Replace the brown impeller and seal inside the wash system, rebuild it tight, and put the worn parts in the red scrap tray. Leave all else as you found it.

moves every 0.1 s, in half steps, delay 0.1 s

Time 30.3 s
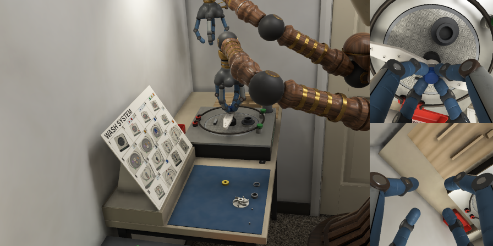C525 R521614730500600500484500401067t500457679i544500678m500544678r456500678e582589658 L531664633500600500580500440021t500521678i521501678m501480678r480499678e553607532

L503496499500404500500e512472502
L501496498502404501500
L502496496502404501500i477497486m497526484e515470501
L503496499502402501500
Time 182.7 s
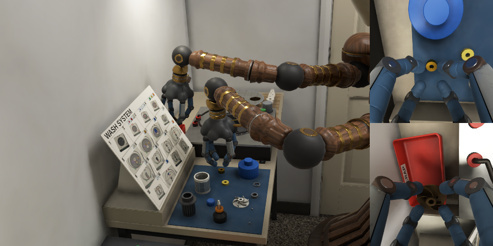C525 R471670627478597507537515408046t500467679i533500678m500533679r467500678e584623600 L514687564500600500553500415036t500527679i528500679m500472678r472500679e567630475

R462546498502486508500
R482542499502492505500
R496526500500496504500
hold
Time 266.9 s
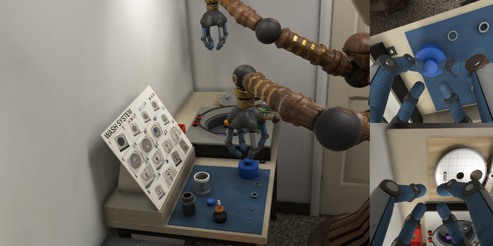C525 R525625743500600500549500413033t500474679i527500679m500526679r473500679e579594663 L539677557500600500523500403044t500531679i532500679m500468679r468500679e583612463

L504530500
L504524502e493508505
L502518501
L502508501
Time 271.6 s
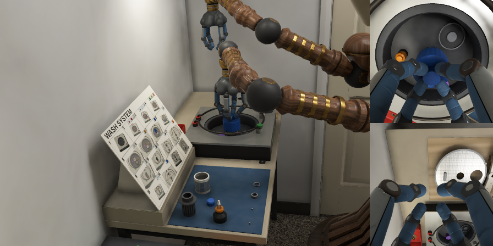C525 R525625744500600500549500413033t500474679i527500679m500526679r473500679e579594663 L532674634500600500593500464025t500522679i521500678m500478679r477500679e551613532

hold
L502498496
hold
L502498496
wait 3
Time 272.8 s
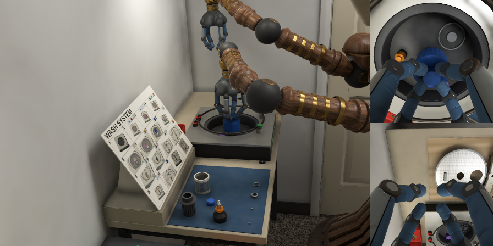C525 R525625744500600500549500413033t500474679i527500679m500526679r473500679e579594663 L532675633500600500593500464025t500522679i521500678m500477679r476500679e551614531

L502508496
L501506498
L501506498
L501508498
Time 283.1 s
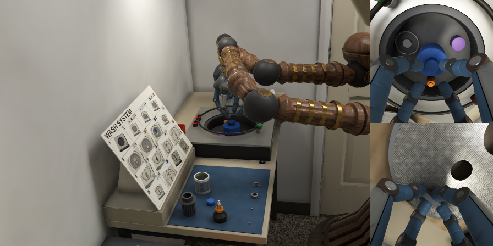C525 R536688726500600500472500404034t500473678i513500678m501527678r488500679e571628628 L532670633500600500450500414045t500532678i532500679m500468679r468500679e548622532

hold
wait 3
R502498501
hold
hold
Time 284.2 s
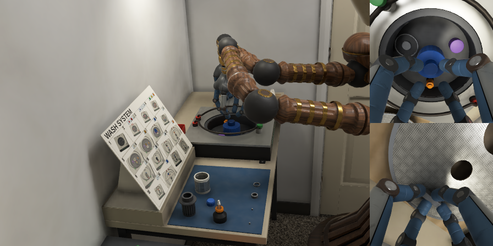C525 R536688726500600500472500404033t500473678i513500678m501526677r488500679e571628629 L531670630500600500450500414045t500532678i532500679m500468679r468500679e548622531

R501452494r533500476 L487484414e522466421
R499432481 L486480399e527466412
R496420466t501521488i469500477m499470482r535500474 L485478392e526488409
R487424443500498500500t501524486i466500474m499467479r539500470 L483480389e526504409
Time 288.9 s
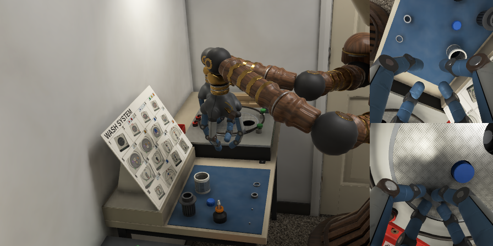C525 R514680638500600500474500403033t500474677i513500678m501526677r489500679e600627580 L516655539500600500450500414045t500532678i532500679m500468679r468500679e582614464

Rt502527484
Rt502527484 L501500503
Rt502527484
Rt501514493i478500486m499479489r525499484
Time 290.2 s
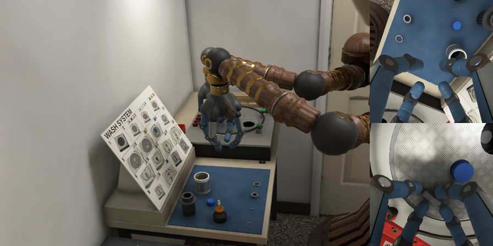C525 R514680638500600500474500403048t500465678i522500678m501533678r481500678e600627580 L516655539500600500450500414045t500532678i532500679m500468679r468500679e582614464

Rt500502500m500498500r495500501
R504488502t500504500m500497500 L495502502500486500500t500506500i506500500m500494500r494500499
R504472502 L478512499500464500500t500509500i509500500m500491500r491500499
R503460504 L462520500500442500500r492500500e486494517
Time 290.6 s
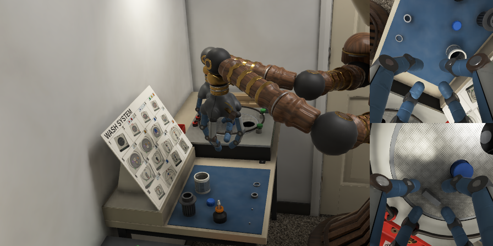C525 R514679638500600500474500403058t500461679i537500679m500539679r463500679e600626580 L515656539500600500453500412047t500533679i533500679m500467679r467500679e581614464

R501456503 L450528500500424500500e484494521
R504466502 L448534499500414500500e481498522
R504484502 L449538498499412502500m500499500e480504521
L454542498499416502500e482506517
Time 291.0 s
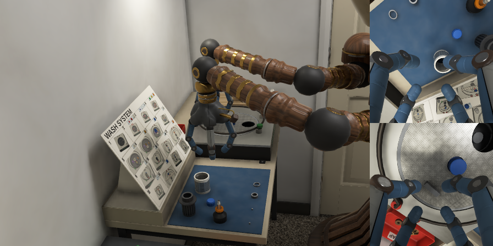C525 R514671638500600500474500403055t500463679i537500679m500538679r463500679e600622581 L505662539501600500506500400062t500541679i541500679m500459679r459500679e578613468

R502498501 L464546499499420502500e483510514
L475542500499438502500e485514510
L488536501501464503500e492516502
L497524501501484503500
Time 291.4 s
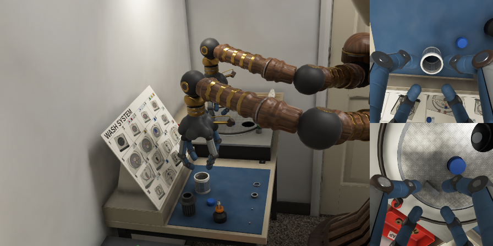C525 R514670638500600500474500403055t500463679i537500679m500538679r463500679e600622581 L496671538501600500556499417063t500541679i541500679m500459679r459500679e575614471

L502510501
hold
hold
hold
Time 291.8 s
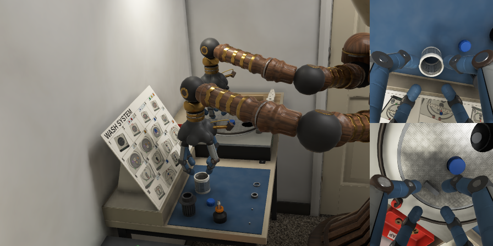C525 R514670638500600500474500403055t500463679i537500679m500538679r463500679e600622581 L495676538500600500566500425063t500541679i541500679m500459679r459500679e575615471

hold
L504512502
L504526502
L504532502
L504530502
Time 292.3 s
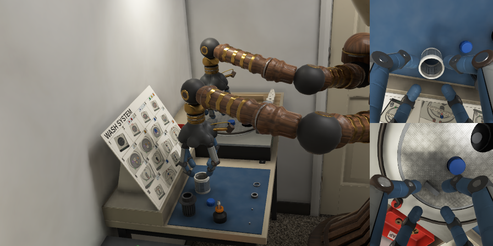C525 R514670638500600500474500403055t500463679i537500679m500538679r463500679e600622581 L495679538500600500565500424063t500541678i541500679m500459679r459500679e574617470

L502524501
L502516501
L504508502
Le498496504
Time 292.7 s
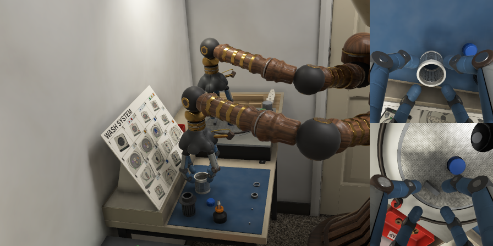C525 R514670638500600500474500403055t500463679i537500679m500538679r463500679e600622581 L495684538500600500565500424063t500541678i541500679m500459679r459500679e574620469

hold
hold
Lt500498500i497500500m500503500r503500500
Lt500496500i495500500m500505500r505500500
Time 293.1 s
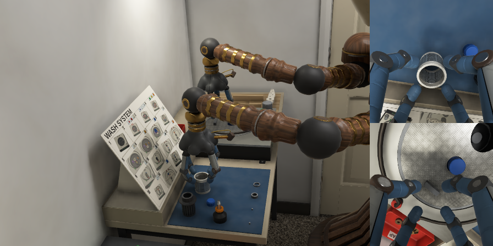C525 R514670638500600500474500403055t500463679i537500679m500538679r463500679e600622581 L495685538500600500565500424063t500541678i541500679m500459679r459500679e574619469

Lr505500500
Lt500496500i495500500m500505500r505500500
Lt500496500i495500500m500505500r505500500
Lt500496501i495500500m500505500r501500500
Lt500499499i497500498m500503498r504500498
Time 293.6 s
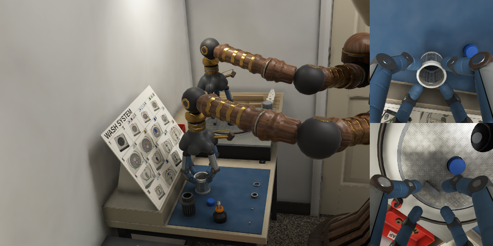C525 R514670638500600500474500403055t500463679i537500679m500538679r463500679e600622581 L495685538500600500565500424053t500536679i536500679m500464679r464500679e574619469

Lt500494497i490500495m500510495r512500495
Lt500489494i483500492m500517492r519500491
Lt500487495i481500492m500519492r521500491
Lt500488495i481500492m500518492
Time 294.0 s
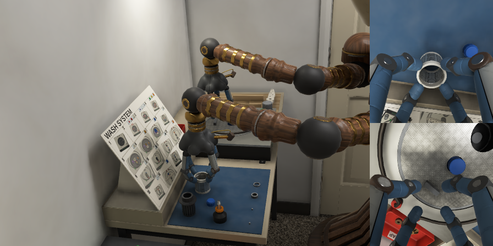C525 R514670638500600500474500403055t500463679i537500679m500538679r463500679e600622581 L495685538500600500565500424049t500535678i534500678m500466678r466500679e574619469

hold
hold
R518492517499500502500 L503476504
R536486535 L504452505500498500500
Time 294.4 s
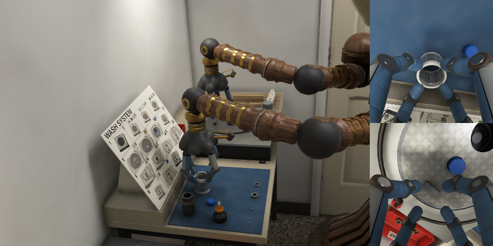C525 R514670638500600500474500403055t500463679i537500679m500538679r463500679e600622581 L495685538500600500565500424048t500535678i534500678m500467678r466501679e574619469

R552478551 L510428515
R563474564 L519414528500496500500e499458522
R572472573 L532412551500494500500e497450530
R578468578 L546420575498494499500e492456536
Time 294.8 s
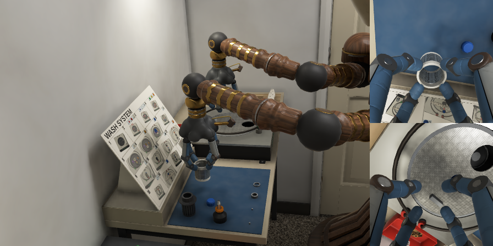C525 R524666648499600500474499403055t500463679i537500679m500538679r463500679e602618581 L497671541500600501567500426048t500535678i534500678m500467678r466501679e575612472

R582468580 L555442593498494499500e487464541
R582468580 L560462600500494500500e486470543
R582468580 L564480605500496500500e476494541
R582466580 L566488606501496498500i482501492m501517493r519498492e462516545
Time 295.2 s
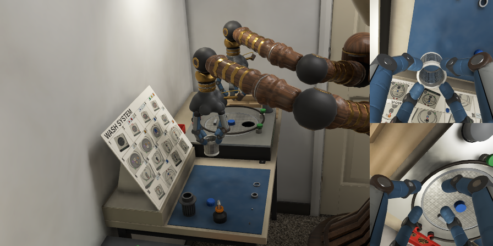C525 R541660665498600499475499403055t500463679i537500679m500538679r463500679e602612583 L508658560499600500570500429048t500535678i534500678m500467678r466501679e574603480

R579466581 L565496607501494498500
R581468582 L565500607501494498500
R583466583 L565498607500496500500
R582466580 L567498608502496501500e461514568
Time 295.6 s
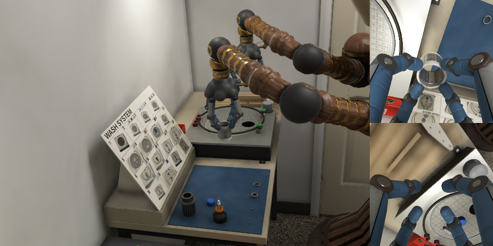C525 R558653682499600499475499403055t500463679i537500679m500538679r463500679e600604590 L522657583500600499573500432048t500534678i534500678m500467678r466500679e567603491

R582468580e474476552 L567500608503494499500e461518572
R580468579e458498557 L564504605501494498500e469504579
R577470577e462492562 L561506603501496498500e477492581
R572472573e474478561 L561508598503496499500e480498580
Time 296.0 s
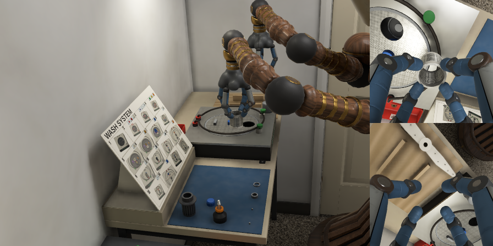C525 R576646700499600499475499403055t500463679i537500679m500538679r463500679e595598600 L536657606500600499576500435048t500534678i534500678m500467678r466500679e560603507

R561476560e467500557 L555514584502496501500e470528573
R545482542e466514547 L545522569502496501500e470542564
R523492521 L526532545
L516532525m500517493r519500492
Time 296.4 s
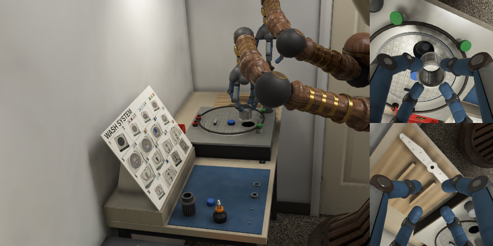C525 R588641713499600499475499403055t500463679i537500679m500538679r463500679e589596612 L547661626499600499578500438048t500534678i534500678m500467678r466500679e555606523

L510518507
hold
hold
R502498501
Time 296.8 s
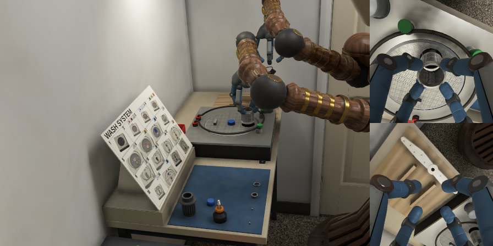C525 R589641713499600500475500403055t500463679i537500679m500538679r463500679e589595613 L549665629499600500578500438048t500535678i534500678m500467678r466500679e553608526

hold
L503502499
L504504500
L504506502
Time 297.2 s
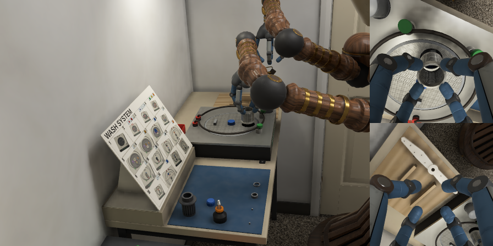C525 R589640714500600500474500403055t500463679i537500679m500538679r463500679e589596613 L549665629500600500578500438048t500535678i534500678m500467678r466500679e553609526

L504506502
L504508500
L503508499
L502508501
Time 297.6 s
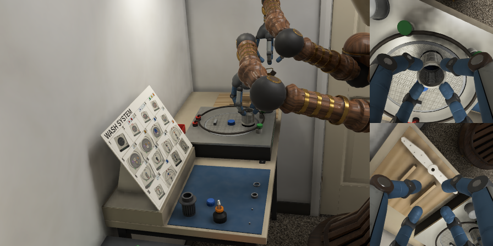C525 R589640714500600500474500403055t500463679i537500679m500538679r463500679e589595613 L549667629500600500578500438048t500535678i534500678m500467678r466500679e553610526

L502510501
L503510499
L501510498
L501508498
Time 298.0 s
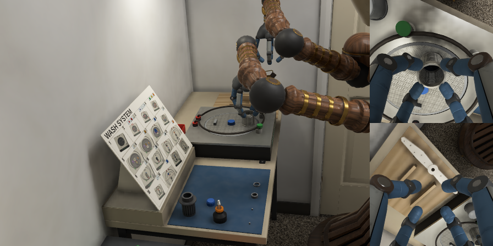C525 R589640714500600500474500403055t500463679i537500679m500538679r463500679e589596613 L549670629500600500578500438048t500535678i534500678m500467678r466500679e552611526

L501508498
L504508497
L502508496
L501508498t500487494m500516493r519500491
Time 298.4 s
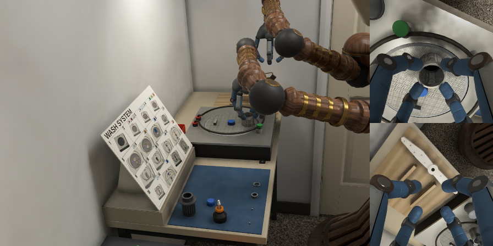C525 R589640714500600500474500403055t500463679i537500679m500538679r463500679e589595613 L549672629500600500578500438048t500535678i534500678m500467678r466500679e552612525

L501508498
L501508498e499502502
L503508499e499500502
L503508499
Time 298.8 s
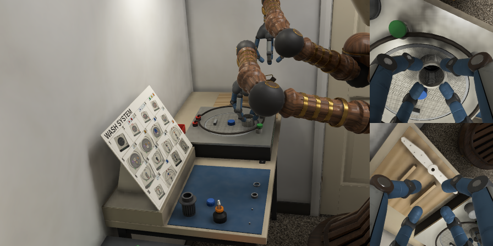C525 R589640714500600500474500403055t500463679i537500679m500538679r463500679e589595613 L549674628500600500578500438048t500534678i534500678m500467678r466501679e552613525

L503510499
L500510500
L502508501
L503508499
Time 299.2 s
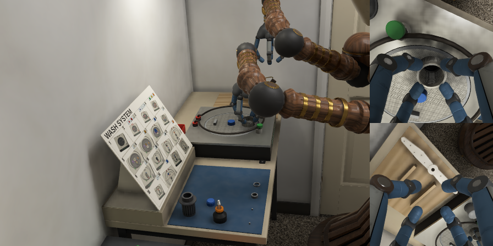C525 R589640714500600500474500403055t500463679i537500679m500538679r463500679e589595613 L549676628500600500578500438048t500534678i534500678m500467678r466501679e551614525

L503508499500502500500
L503508499500514500500
L502506501500526500500
L502506501500532500500
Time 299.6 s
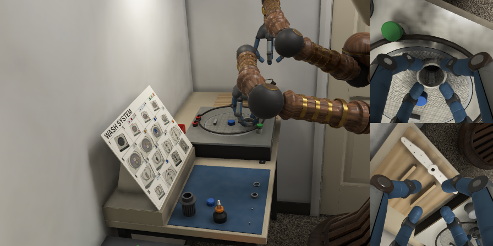C525 R589640714500600500474500403055t500463679i537500679m500538679r463500679e589595613 L549678628500600500577500436048t500534678i534500678m500467678r466501679e551616525

L503506499500532500500e496514503
L503506499500532500500
L502508501500530500500
L502508501500518500500
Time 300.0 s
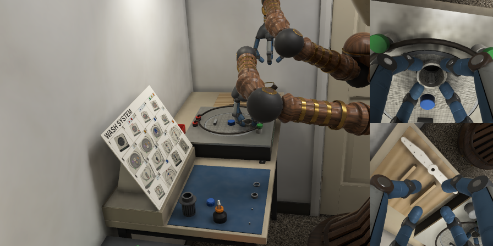C525 R589640713500600500474500403055t500463679i537500679m500538679r463500679e589595613 L549680628500600500557500418048t500534678i534500678m500467678r466501679e550619525

L502506501
L502506501498502499500m502515494r519497492
R502500501
hold
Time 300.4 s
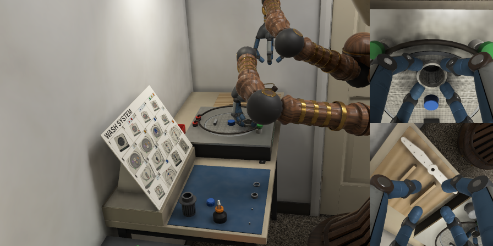C525 R589640713500600500474500403055t500463679i537500679m500538679r463500679e589596613 L549680628500600500550501414048t500535678i534500678m499468677r466502678e549620525

L502506501500496500500
L500506500500476500500
L498506499500456500500e504488497
L501506498500448500500
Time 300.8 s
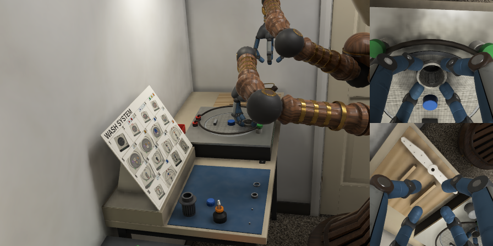C525 R589640713500600500474500403055t500463679i537500679m500538679r463500679e589596613 L549680628500600500553500415048t500535678i534501678m500467678r466501678e550619525

L503506499500452500500m498514495r518501492
L504506502500466500500
L504502502500480500500m498516494
L504500502500494500500
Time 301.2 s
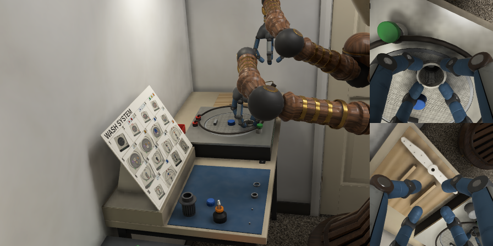C525 R589641714500600500474500403055t500463679i537500679m500538679r463500679e589596613 L549681628500600500580501440048t500534678i534501678m501467678r467500678e551616524

L503502504500510500500
L500502504500526500500e496510507
L499500502500538500500
L498500499500548500500
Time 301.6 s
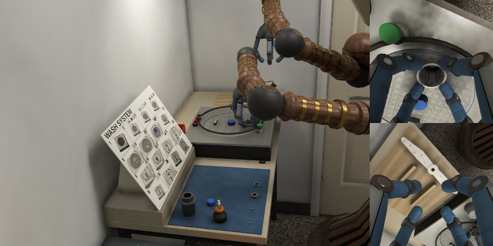C525 R589640713500600500474500403055t500463679i537500679m500538679r463500679e589596613 L549681629499600500576500435048t500534678i534500678m499467678r466501678e550617525

L499502497500552500500m501516493e495520502
L503502499498534499500
L504502500500512500500
hold
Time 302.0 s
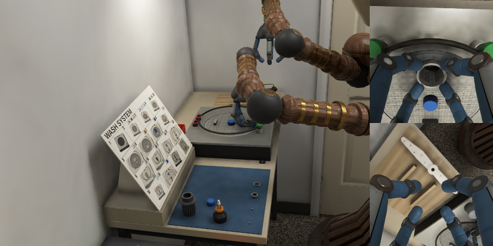C525 R589640713500600500474500403055t500463679i537500679m500538679r463500679e589596613 L549681628500600500551500414048t500534678i534500678m500467678r466501678e550619525

hold
L503500499t500490496i486501494m500512495r514499494
L503498499t500497498i495500498m500504498r505500498
L502496501t500501500i501500500m500499500r499500500
Lt500501500i501500500m500499500
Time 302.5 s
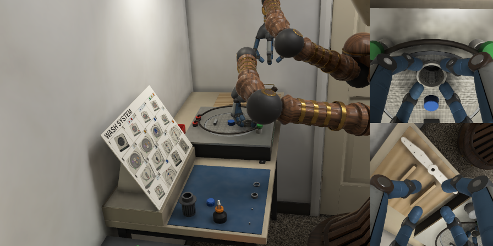C525 R589641714500600500474500403055t500463679i537500679m500538679r463500679e589596613 L549681628500600500550500414048t500534678i534500678m500466678r466500678e550620525

Lt500502500i502500500m500499500r499500500
Lt500502500i502500500m500498500r498500500
L503498499t500502500
Li502500500m500498500r498500500
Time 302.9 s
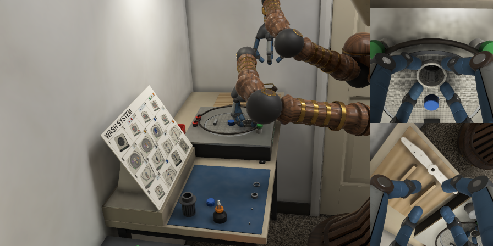C525 R589640714500600500474500403055t500463679i537500679m500538679r463500679e589596613 L549680629500600500550500414053t500537678i537500679m500464679r464500679e550619525

Lm500497500r497500500
Li502500500
Lt500501501
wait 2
L503500499
hold
L503498499
L503498499
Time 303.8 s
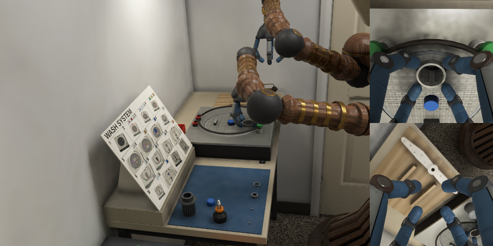C525 R589640714500600500474500403055t500463679i537500679m500538679r463500679e589596613 L549680628500600500550500414059t500539679i539500679m500461679r460500679e550620525

hold
L501486498
L502464496
L496448478
L485444447498498499500e514476457
